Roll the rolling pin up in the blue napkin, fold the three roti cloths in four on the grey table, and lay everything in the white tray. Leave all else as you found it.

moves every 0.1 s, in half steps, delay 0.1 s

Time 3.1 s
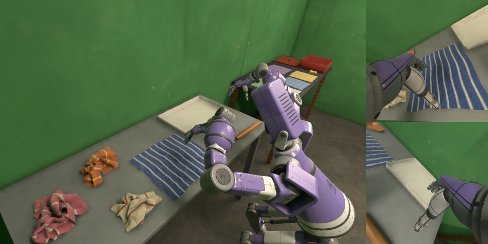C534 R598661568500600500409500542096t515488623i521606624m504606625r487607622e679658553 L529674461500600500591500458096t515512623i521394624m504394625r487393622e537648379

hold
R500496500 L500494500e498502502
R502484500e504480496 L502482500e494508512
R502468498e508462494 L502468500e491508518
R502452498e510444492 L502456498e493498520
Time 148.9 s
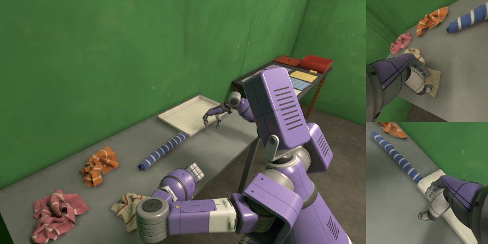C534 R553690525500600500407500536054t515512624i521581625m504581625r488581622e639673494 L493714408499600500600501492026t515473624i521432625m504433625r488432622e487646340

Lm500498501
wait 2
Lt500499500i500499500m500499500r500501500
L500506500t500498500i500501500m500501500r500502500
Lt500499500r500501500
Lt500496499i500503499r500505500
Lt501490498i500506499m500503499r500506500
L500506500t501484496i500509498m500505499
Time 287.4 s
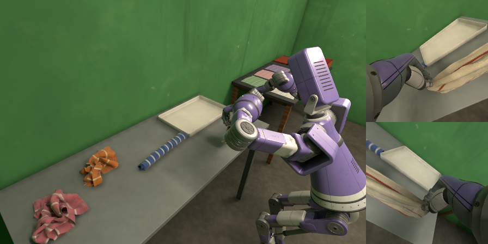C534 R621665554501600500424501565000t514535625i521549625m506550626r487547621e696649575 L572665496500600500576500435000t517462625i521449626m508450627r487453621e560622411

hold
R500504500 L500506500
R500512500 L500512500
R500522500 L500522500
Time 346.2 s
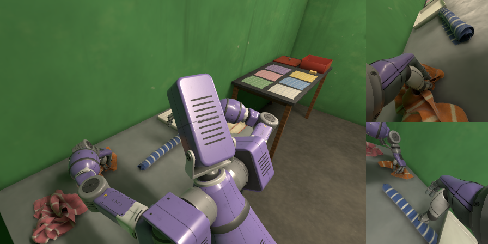C534 R500670487475596507407474527063t515508625i521586626m504586625r488586622e606646466 L411714455500600501465501406002t515465626i521449626m504448626r487452622e435659369

L500508500t500491499i500502499m500502499
Lt502481494i499509497m501504497
L500508500t503469487i498516493m501508495
Lt505462481i497522490m501511494
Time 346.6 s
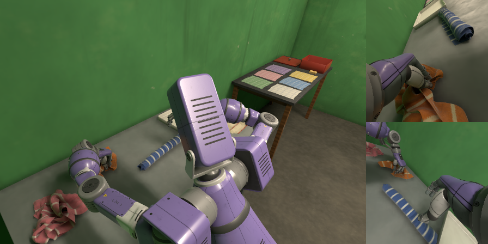C534 R500670487475596507407474527063t515508625i521586626m504586625r488586622e606646466 L411714454500600501465501406000t515463626i522449626m504449626r487453622e435659369

hold
hold
Lt505462481
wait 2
L500506500
R498500498498500500500 L500502500
R494500496496502502500 L500494498500498498500
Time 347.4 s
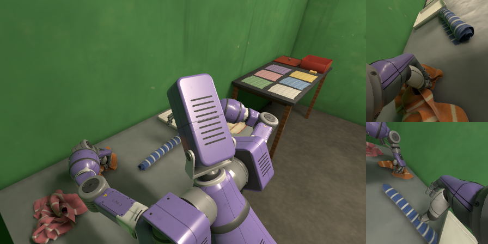C534 R500670487475596507407474527063t515508625i521586626m504586625r488586622e606646466 L411714455500600501465501406000t515463626i521450626m503450626r487453622e435659369

R492502496494502502500 L500484498502496498500
R492502494492504504500 L500472496504496498500
R490502492492504504500 L502466494506494498500
R488502488490504504500 L502462494506494498500
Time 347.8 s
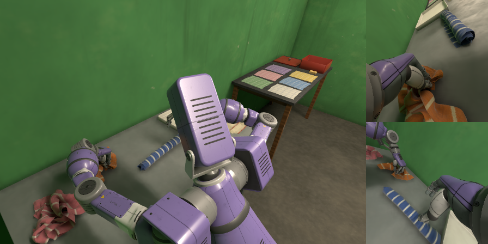C534 R498670486473596503409473530063t515508625i521586626m504586625r488586622e606647467 L411710454501600502467503406000t515463626i521450626m503450626r487453622e433658367

R486502487488504504500 L500458492506492498500
R487502485486506505500 L500452492508492496500
R485502485486506505500t500499500i500501500m500501500r500501500 L502448488510490496500
R481502481484506507500 L505440484514488497500
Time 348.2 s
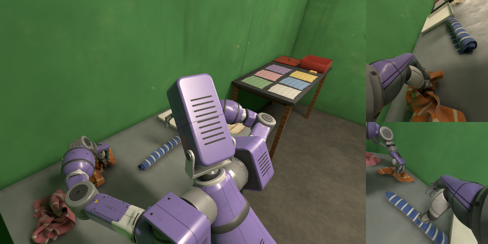C534 R496670483471596497410474535063t515508625i521586626m504586625r488586622e604648467 L412703453502600507472507404000t515463626i521450626m503450626r487453622e429656360

R479502481482508507500t500498500i500502500m500502500r500502500 L505434478518484497500e473478433
R477504479480508509500 L505426474522482497500e473474427
R477504477478508509500t500498500m500502500r500502500 L507420470524480495500
R475504475476510509500r500501500 L509416468526480495500
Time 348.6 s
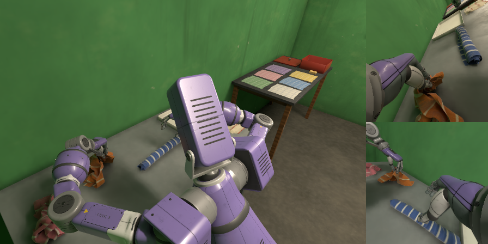C534 R491671478465592485414474544067t515506625i521588626m504588625r488588622e602650469 L413687449502598521484521404000t515463626i521450625m503450626r487453622e424652347

R475504475476510509500i500501500r500501500 L511412468526478495500
R475506475476510509500m500501500 L511414468526478497500
R475506477476510509500 L509412470528480497500i498521490e497476434
R475506477476510509500 L509414470526482497500e500474438
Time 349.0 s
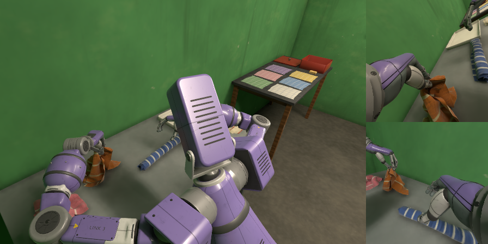C534 R486672473457586472419478554068t515505625i522589626m504589625r487589622e600652470 L415669443500592539499539408000t515463626i521450625m503450625r487453622e422647331

R475504475478508509500 L509418472524482499500
R477506477480508509500 L509420476524482501500
R479506477480508509500 L507422478524484501500
R479504479480508507500 L507422478522484501500
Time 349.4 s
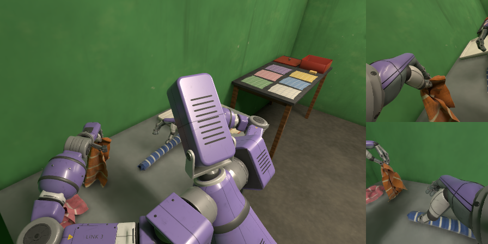C534 R480672467450578462424482562069t515505625i522589626m504589625r487589622e597654471 L416652438493583555510555417000t515463626i521451625m503451625r487453622e422643320

R477504479480508507500 L507422478522484503500
R477504479480508507500 L507420480524484503500
R479506479480508509500 L507422480524484505500e503492480
R479506479480508509500 L509422480522484505500
